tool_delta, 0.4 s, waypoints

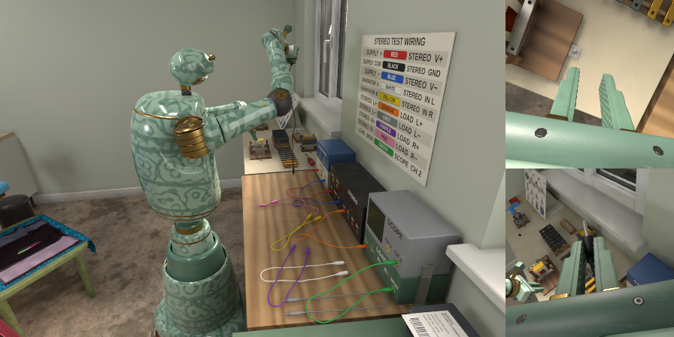R 167 102 1379, 43 42 80, 88 1 -48, 11. L -23 547 1683, 38 92 11, 25 1 -97, 23. Base. Camera 707, -3 41 91, 100 7 0

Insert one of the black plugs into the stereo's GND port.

R368465531481471512489
